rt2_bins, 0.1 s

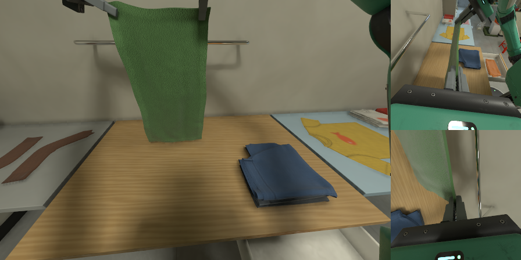R 655 -80 1335, 67 0 -74, 74 0 67, 3. L 656 172 1337, 0 -90 -44, -100 4 -7, 3. Base. Head -6 34. Camera 143 -8 1269, 82 -8 -57, -10 -99 0

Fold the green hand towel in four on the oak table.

0 128 128 128 128 128 128 246 128 128 128 128 128 128 246 128 128 128 128 128
